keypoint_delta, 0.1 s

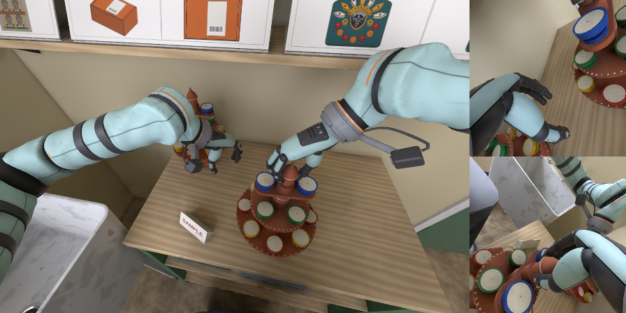R 101 281 202, 0 100 0, -100 0 1, 19, tips 11 24 104, 17 55 105, 3 56 105. L -28 346 290, 0 100 0, -80 0 -60, 49, tips 13 -8 104, 18 -70 105, 4 -70 105. Base. Camera 1289, -1 74 67, 100 1 0

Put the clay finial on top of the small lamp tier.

R499501500484500491518500509t503514496i500491497m500493497 L500500500497500498504500503t500500500i500500500m500500500 B500500500
